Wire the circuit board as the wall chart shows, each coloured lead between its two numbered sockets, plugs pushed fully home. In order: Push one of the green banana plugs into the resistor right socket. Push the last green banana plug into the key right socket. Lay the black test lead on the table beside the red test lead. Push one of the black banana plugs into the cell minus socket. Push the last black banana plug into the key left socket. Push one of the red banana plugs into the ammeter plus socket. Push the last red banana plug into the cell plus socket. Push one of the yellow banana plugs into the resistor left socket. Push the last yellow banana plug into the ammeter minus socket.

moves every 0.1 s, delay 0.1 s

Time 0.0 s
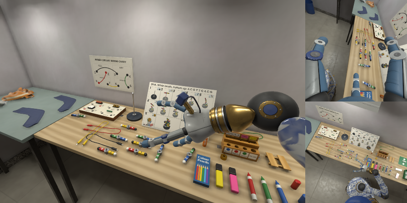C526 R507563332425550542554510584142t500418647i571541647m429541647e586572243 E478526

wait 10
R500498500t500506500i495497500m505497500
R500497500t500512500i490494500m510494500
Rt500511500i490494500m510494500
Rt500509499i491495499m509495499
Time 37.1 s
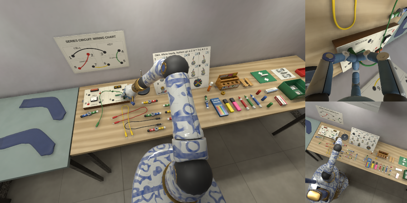C553 R449686405436574521429433523001t500492631i508504633m491504633e518579347 E486553

Rt500491502i508506500m493505500
R500500500t500495501i506504501
Rm498502501
hold
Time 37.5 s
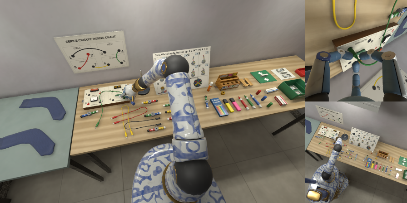C553 R450686405436574521429433523019t500483633i515509633m485509632e519578347 E486553

hold
R500499500
R501497499
R505491498
R510485497
R514476496
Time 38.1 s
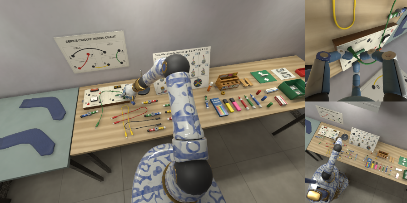C553 R450684404436574521429433523020t500482633i516509633m485509633e519577346 E486553

R515469495
R513466496
R509466497
R506466498501501497500
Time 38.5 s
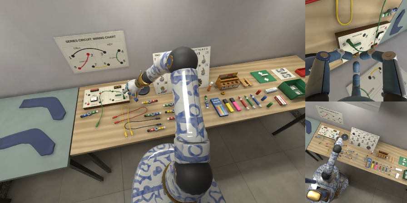C553 R456672403436574521430433523020t500482633i516509633m485509633e522566341 E486553

R503468498502502492500
R499476498505503484500
R497485498508505477500
R496488499510506475500
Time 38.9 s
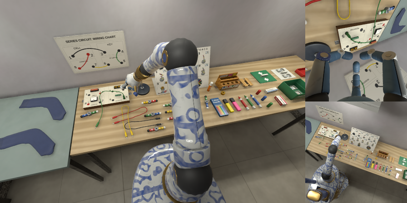C553 R458659402447581526422441523020t500482633i516509633m485509633e515554330 E486553

R496486500510506477500
R497483500507505484500
R498482500504503492500
R500489500501501497500
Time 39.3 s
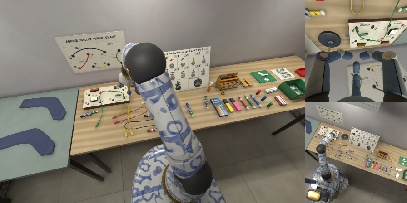C553 R458653402476589539409465524020t500482633i516509633m485509633e493550315 E486553

hold
R499500500500500499500
hold
R500500500
